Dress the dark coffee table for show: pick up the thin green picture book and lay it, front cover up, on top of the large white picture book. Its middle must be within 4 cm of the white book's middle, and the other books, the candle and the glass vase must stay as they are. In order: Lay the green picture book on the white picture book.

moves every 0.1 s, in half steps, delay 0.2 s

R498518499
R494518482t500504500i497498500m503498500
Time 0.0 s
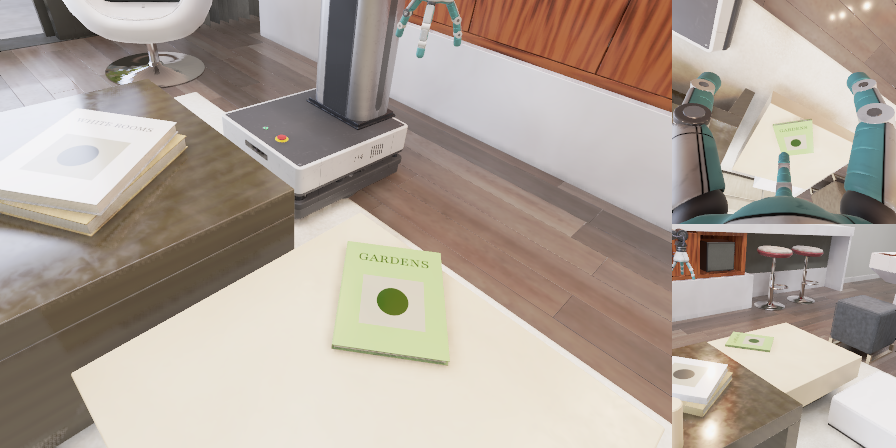C541 R557580514501600499568499426142t500418647i571541647m429541647e539521531

R486520460497498501500t500507500i494496500m506497500
R483520441495498502500t500510500i492495500m508495500
R487520438493498501500t500510500i491495500m509495500
R486518425491498501500t500503501i494497502m506497502
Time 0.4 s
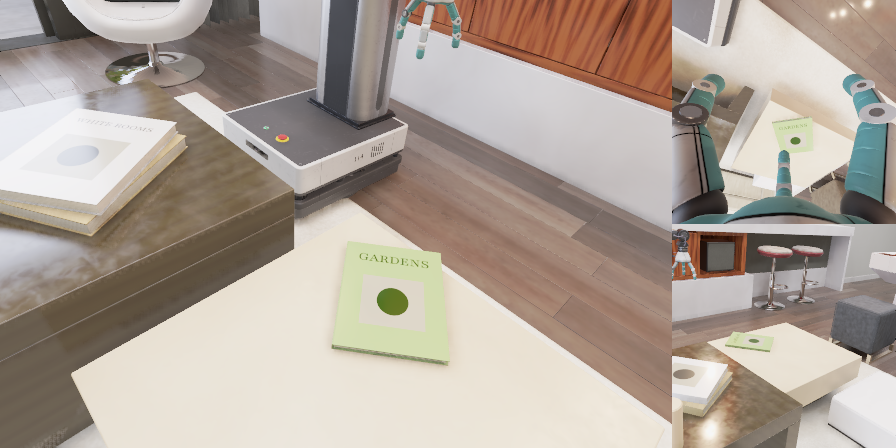C541 R556580509500600498568498427136t500424647i566538647m434538647e539521529

R485518407488498502500t500516502i478487502m522487502
R481520390488496502500t500497499i500500499m500500499
R481520386488496502500t500498499i503502498m497501498
R479520385488496502500t500498499i501501499m499501499
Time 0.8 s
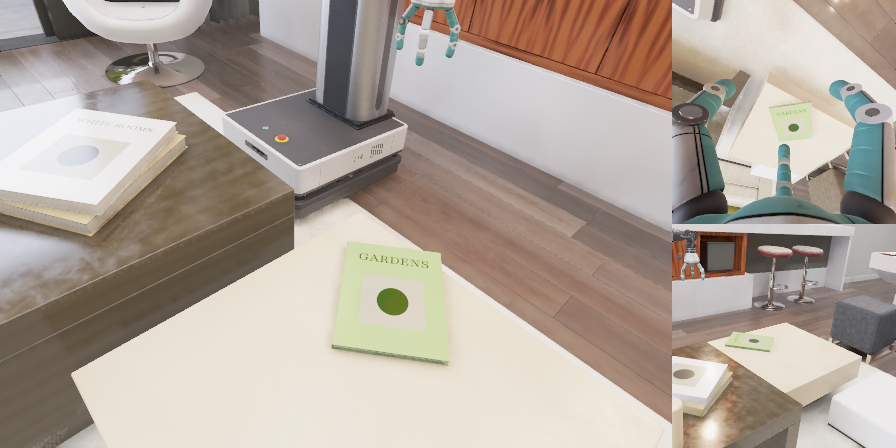C541 R552580492499600491569494428104t500437649i551529649m449529649e537521517

R481518386488496504500t500501499i504502499m496502499
R479518385486496503500
R479520385486498503500
R479520385487498501500
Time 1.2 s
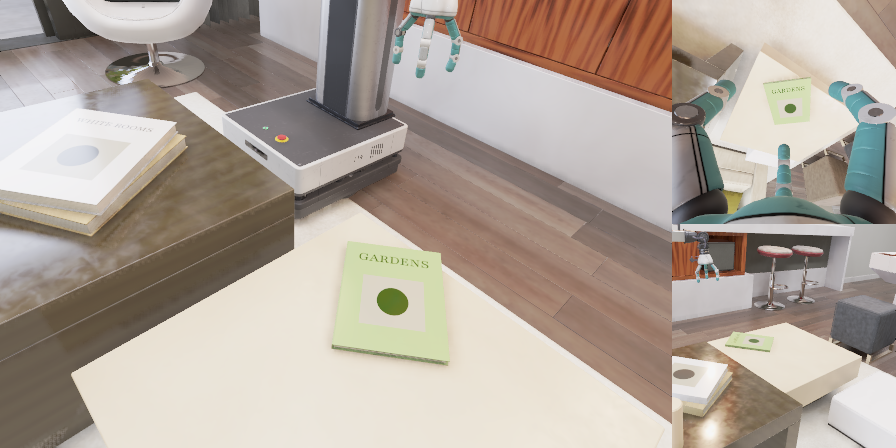C541 R548579469498599483572490431114t500433647i556532647m444532647e536521500

R479520385488496502500
R477520384488496504500
R477522384488496504500
R479522383486496503500
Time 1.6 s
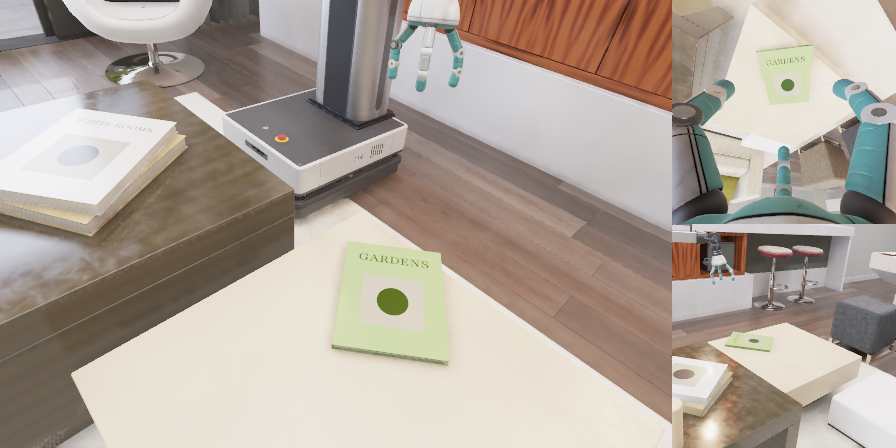C541 R544577445497597475573485434118t500433646i558533647m442533647e533521482

R479522385486496503500
R479522385486498503500
R479520385488498502500
R479520385488496502500
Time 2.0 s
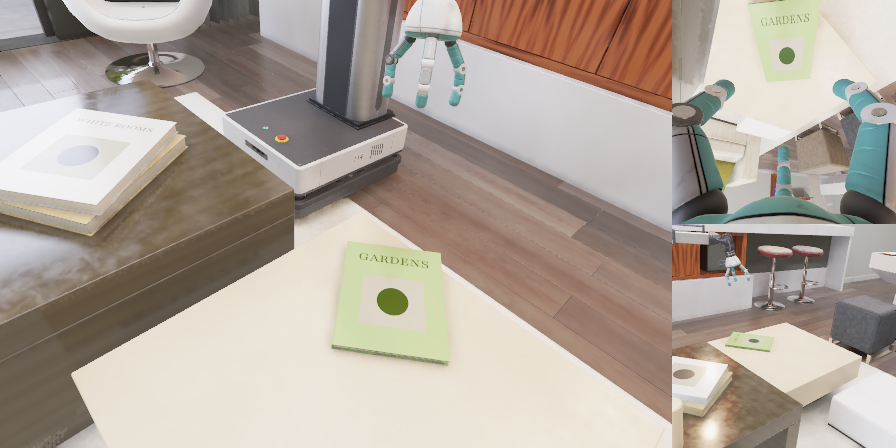C541 R540575422496594466576481437118t500433646i558533647m442533647e531521464

R477522384486496503500
R479524385486496503500
R479524385486498503500
R477522384488498504500
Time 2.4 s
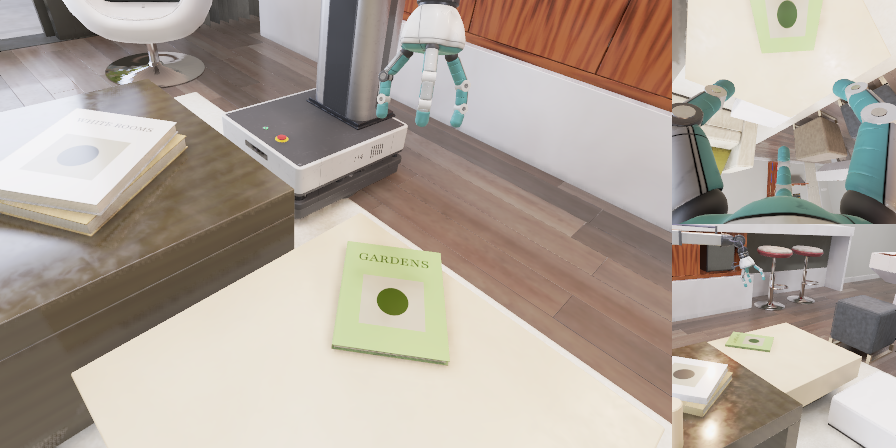C541 R535573398495591458577477441118t500433646i558533647m442533647e528521446

R478522387488496504500
R479522385486496503500
R476522386486498503500
R481526399488498504500
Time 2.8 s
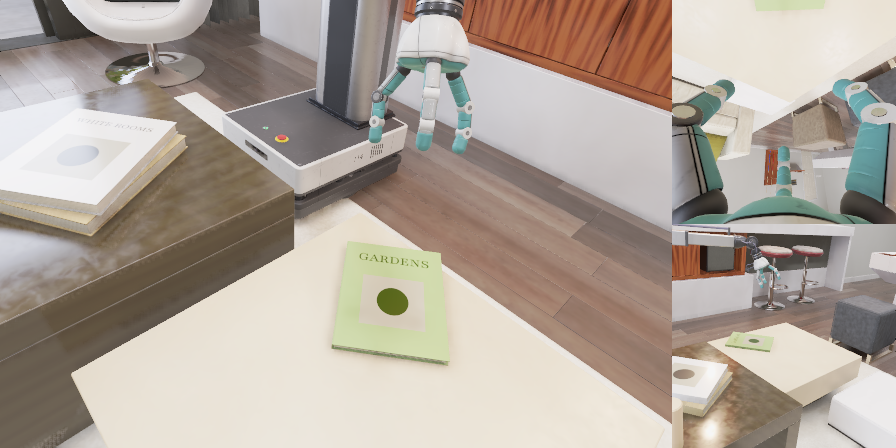C541 R531570375494587451579474445118t500433646i558533647m442533647e526521427

R485530422490498502500
R487530438492498503500
R487532443492498503500
R490534457
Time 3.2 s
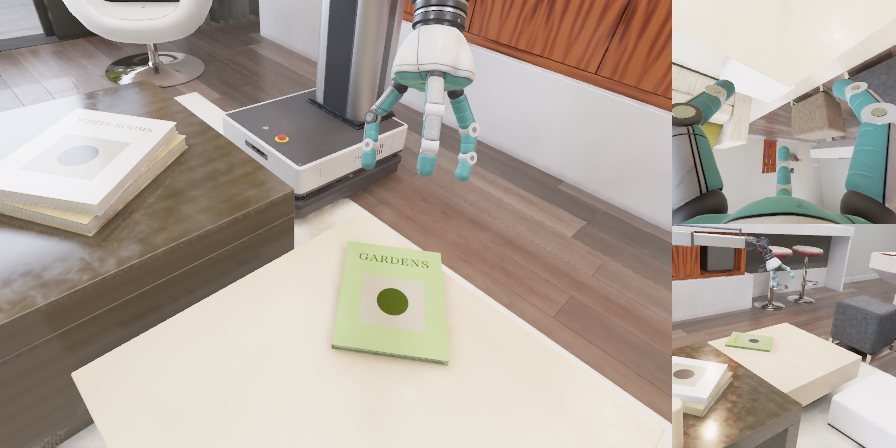C541 R528567356494583444581471448118t500433646i558533647m442533647e523521411

R494538478
R498540495498500499500
hold
hold
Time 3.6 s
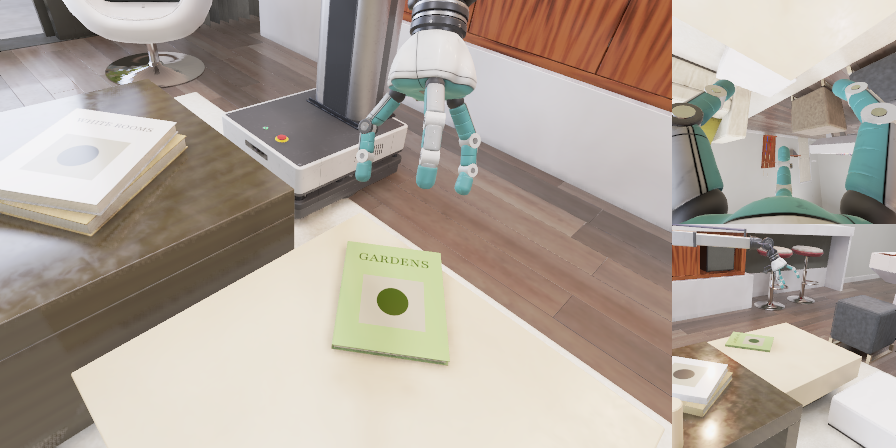C541 R526566349493581442581471450118t500433646i558533647m442533647e522521404

R498544499
R498548499
R498556499e533514535
R498562499e534522534
R500570500e534528534
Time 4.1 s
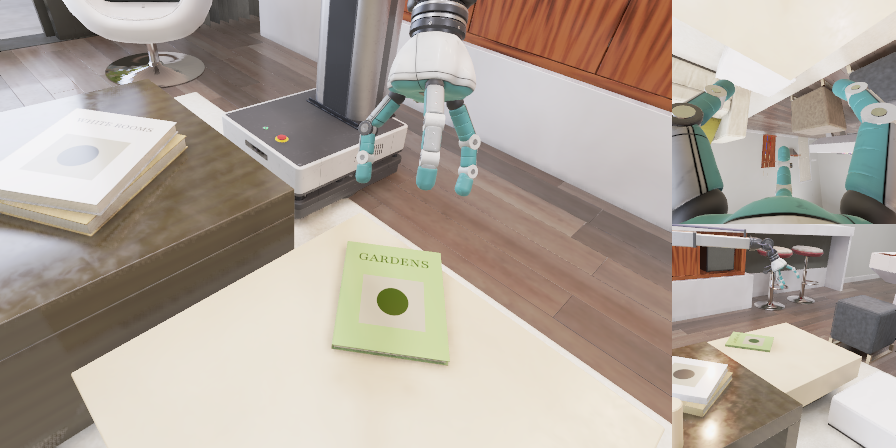C541 R526567349493581442581471450118t500433646i558533647m442533647e522522405

R500578500e534536534
R498584499e532542533
R499590497e531544530
R499594497e530546526
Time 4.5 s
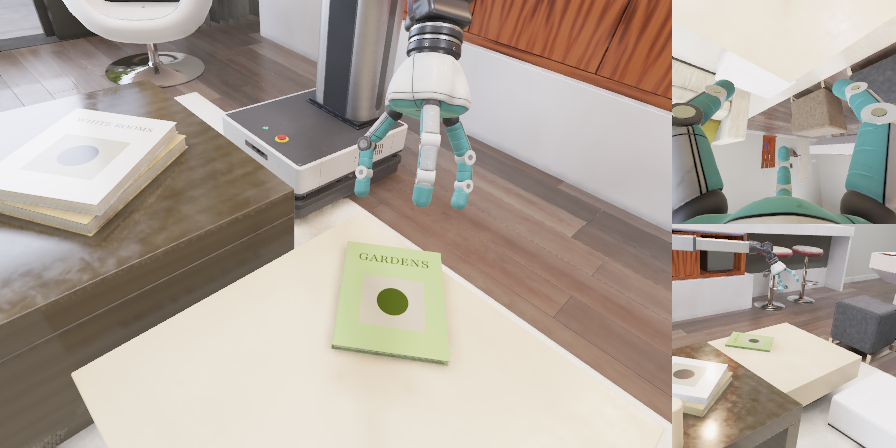C541 R526573349493581442581471450118t500433646i558533647m442533647e522527405

R498602499e531548524
R498600499e530548526
R498598499e530548528
R498596499e529548529
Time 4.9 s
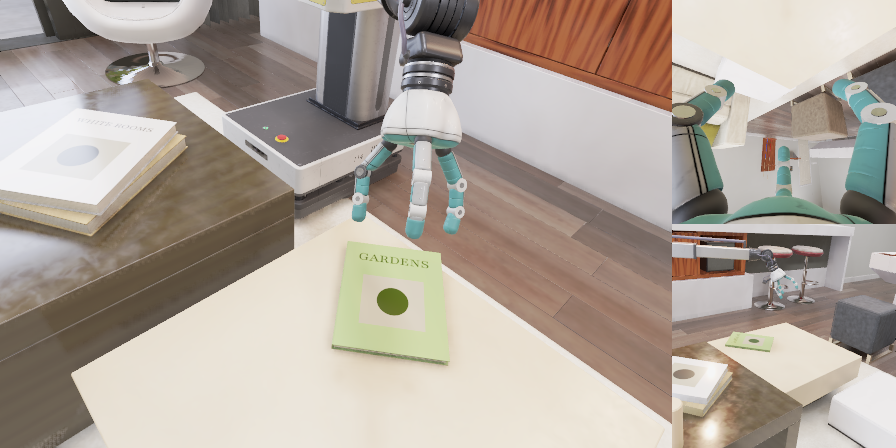C541 R526583349493582443581471449118t500433646i558533647m442533647e522537404

R498598499e530548528
R499598497e530548528
R499596497e530548528
R498596499e529548529
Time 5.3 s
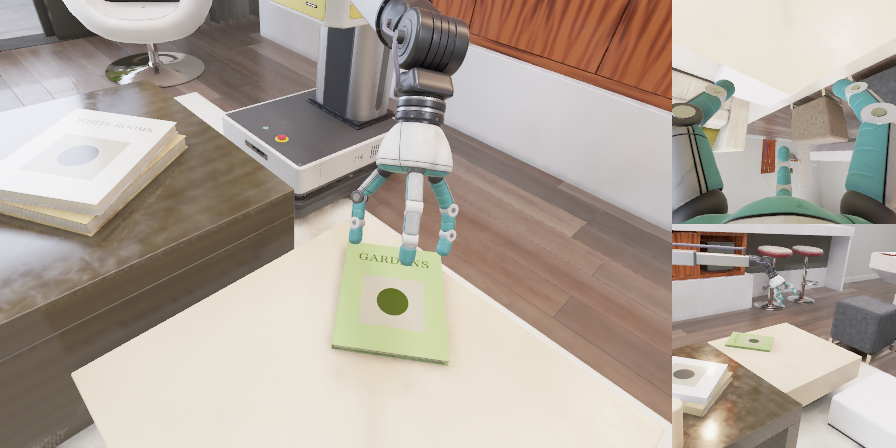C541 R526593349493582443581471449118t500433646i558533647m442533647e522547404

R498596499e529548529
R498598499e528548527
R498598499e528548527
R498598499e528548527
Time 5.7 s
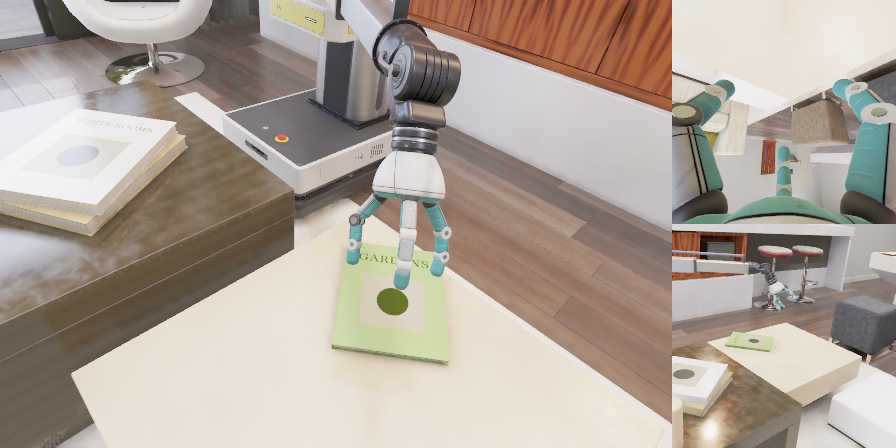C541 R526603349493582443581471449118t500433646i558533647m442533647e522557405

R498598499e528548527
R498596499e528548527
R500596500e526548526
R501596498e526548526
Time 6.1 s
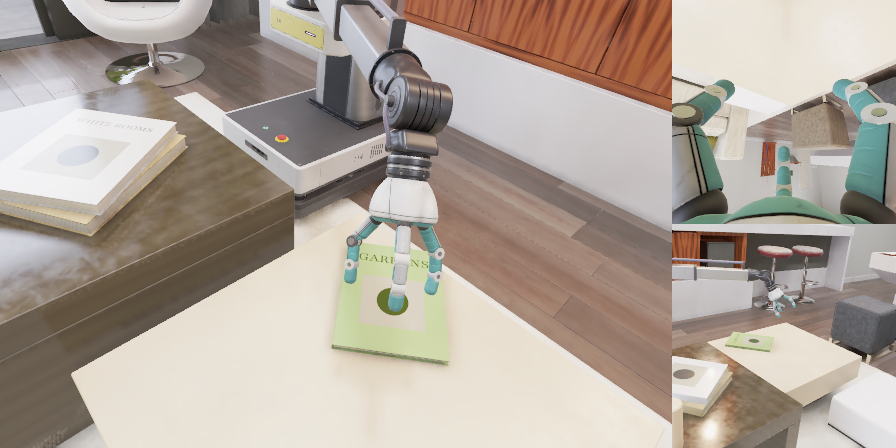C541 R526613349493582443581472449118t500433646i558533647m442533647e523567405

R499598497e525548523
R498598499e525548523
R498598499e524548525
R498596499e524548525
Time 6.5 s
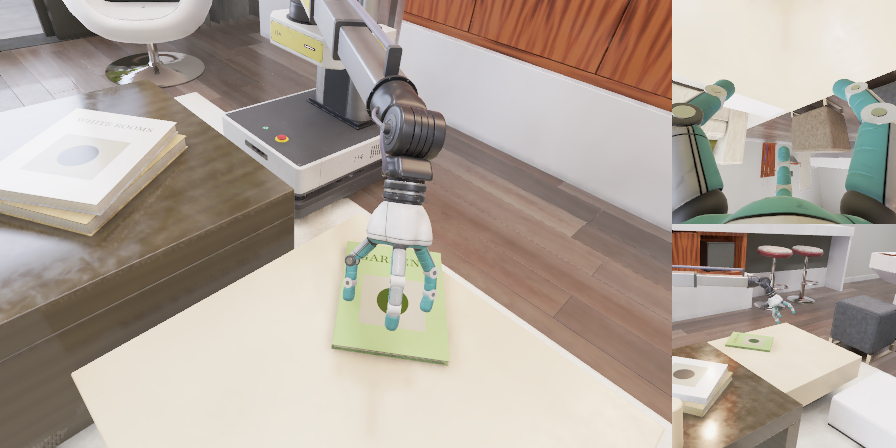C541 R526623349493582443581471449118t500433646i558533647m442533647e523577405

R498596499e524548525
R498598499e523548523
R498596499e523548523
R498596499e523548523
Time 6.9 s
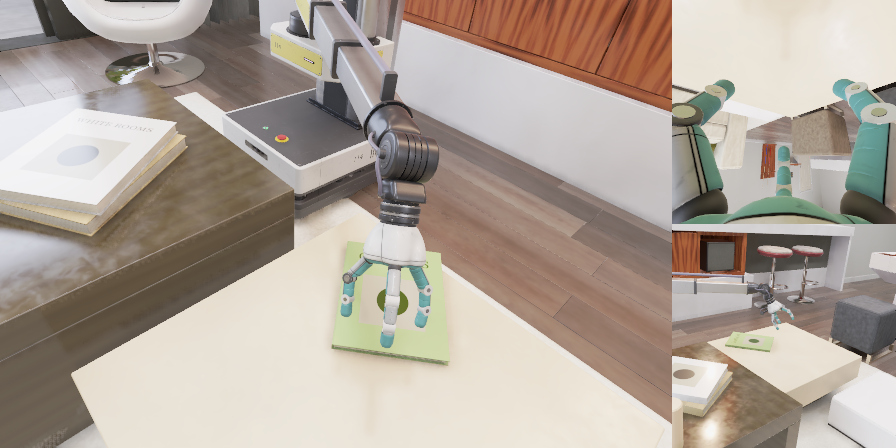C541 R526633349493582443581471449118t500433646i558533647m442533647e523587405

R498596499e523548523
R501596498e524548521
R500596500e524548521
R498596499e521548522
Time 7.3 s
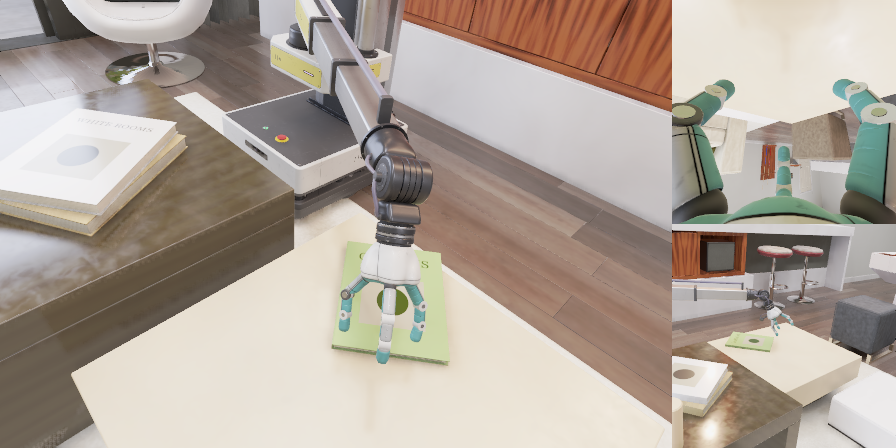C541 R526643349493582443581471449118t500433646i558533647m442533647e523597405

R498598499e520548519
R498598499e520548519
R500594500e521548522
R498588499e522548526
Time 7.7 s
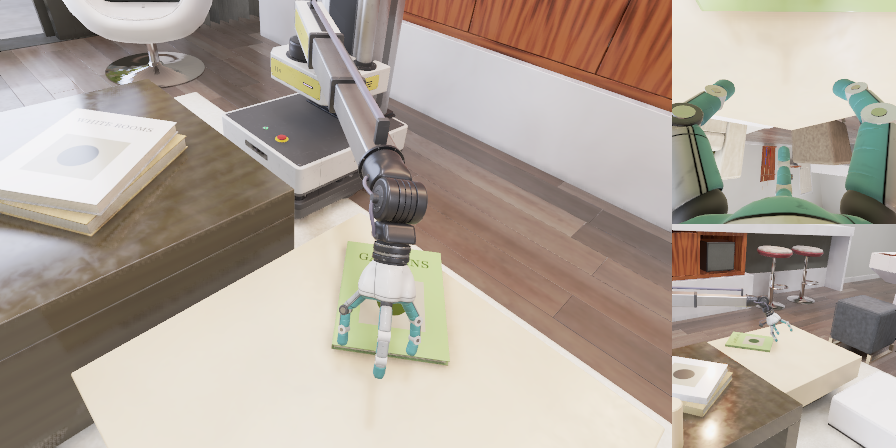C541 R526653349493582443581471449118t500433646i558533647m442533647e523607405

R499580497e522542526
R498570499e520532524
R500558500e519518521
R498550499e519510521
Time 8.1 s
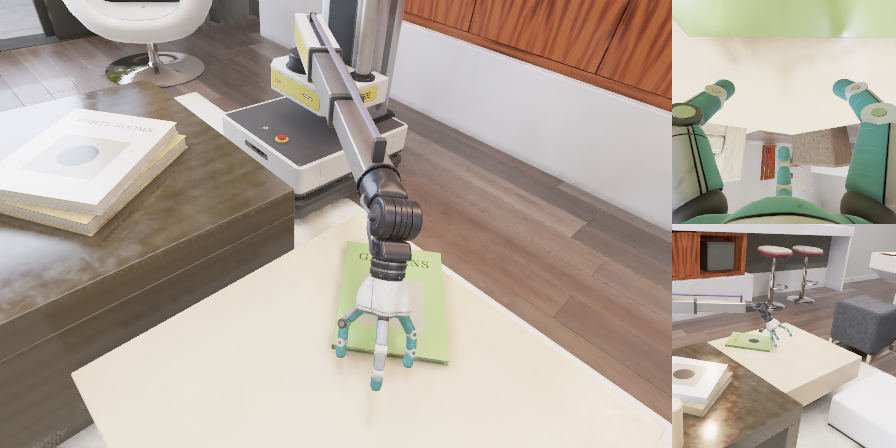C541 R526662349493581442581471450118t500433646i558533647m442533647e523617406

hold
R498542499
hold
hold
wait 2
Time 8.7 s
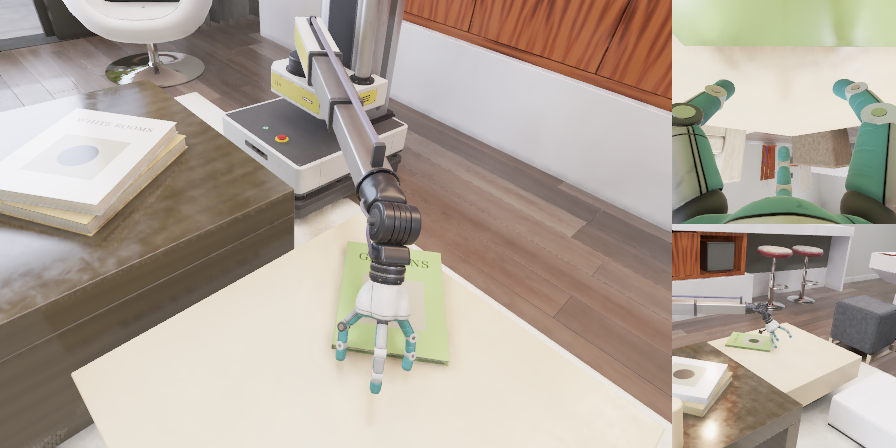C541 R526664349493581442581471450118t500433646i558533647m442533647e524619406

R498544499
hold
R498546499
R500546500
R500548500
R500548500
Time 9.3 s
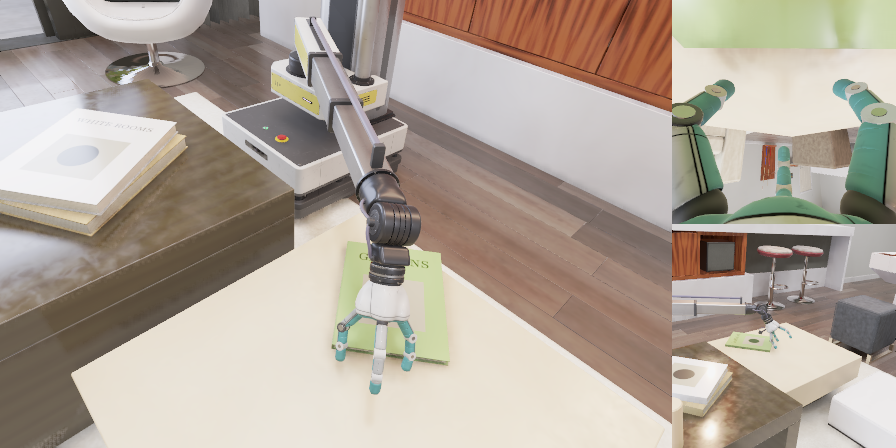C541 R526664349493581442581471450118t500433646i558533647m442533647e523620406

R498550499
R498552499
R498552499
R498550499
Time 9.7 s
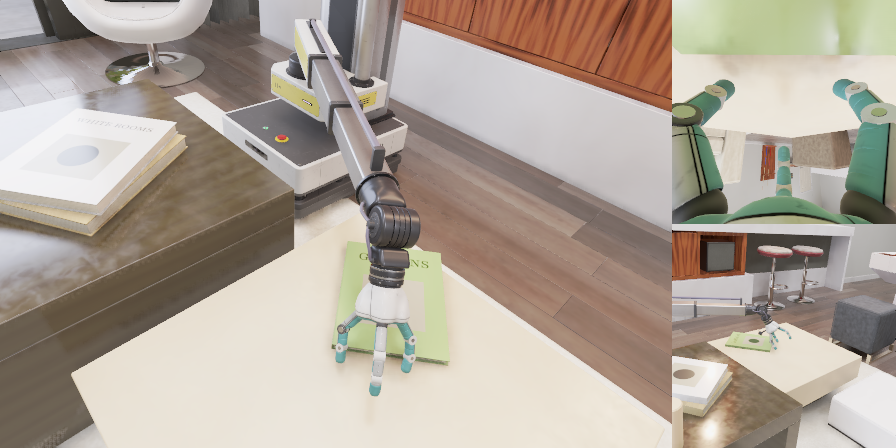C541 R526666349493581442581471450118t500433646i558533647m442533647e524621407

R499550497
R499552497
R500554500
R500552500
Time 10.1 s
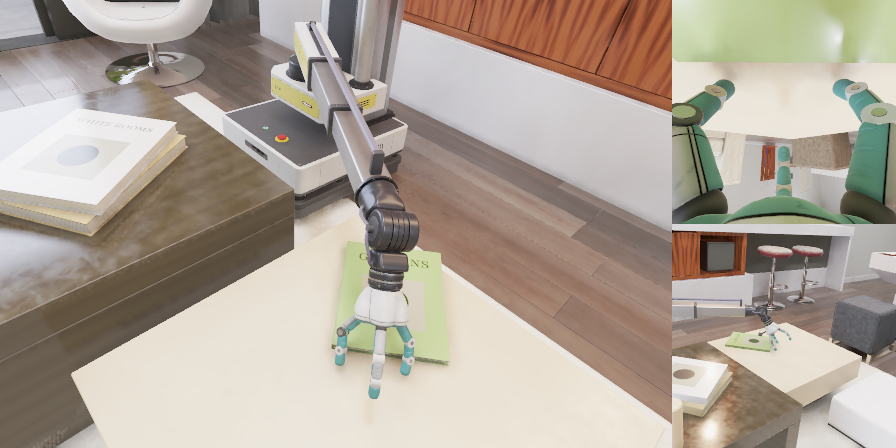C541 R526668349493581442581471450118t500433646i558533647m442533647e524623407

R500552500
R498540499e518498518
hold
hold
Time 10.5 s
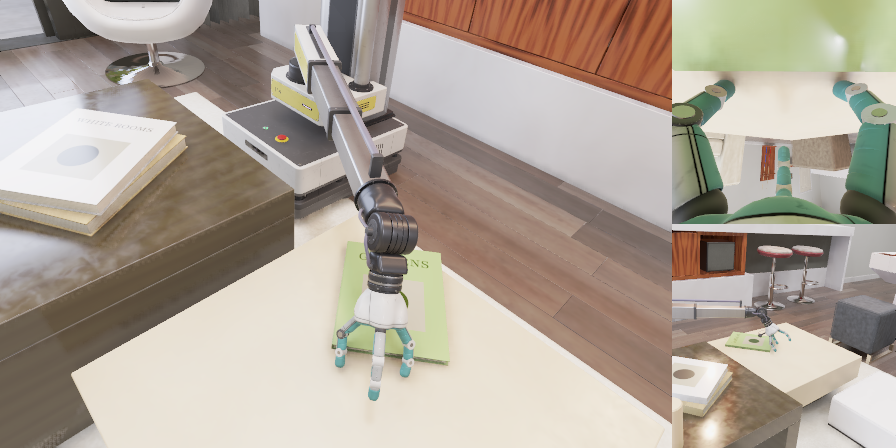C541 R526670349493581442581471450117t500434646i557535647m442533647e524625407

hold
hold
R500540506497500501500
R502538516496500500500
R501536529496502500500
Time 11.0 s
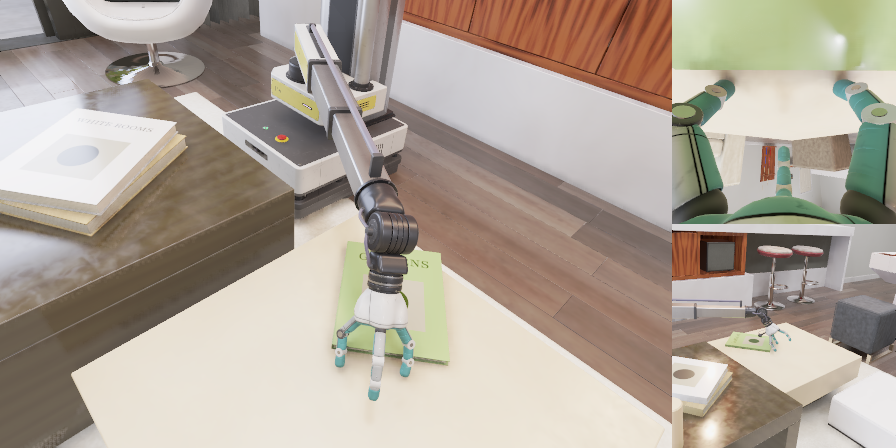C541 R526669349493581442581471450118t500433646i558534647m442533647e524625407

R499534539496504500500
R490536550496510500500
R482536560497518501500
R477538566497524501500
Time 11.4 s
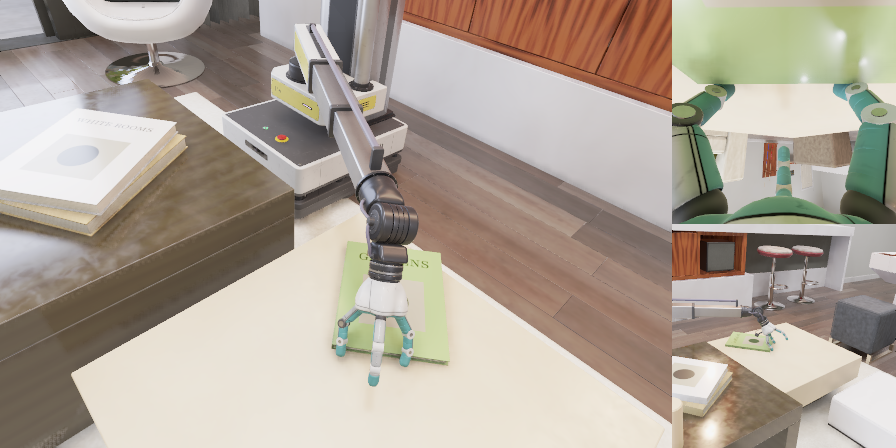C541 R526668355492579440580469449118t500433646i558534647m442533647e524625413

R479538567497524501500t500499500
R480538568500524500500
R484538569500524500500
R486538570500526500500t500498500
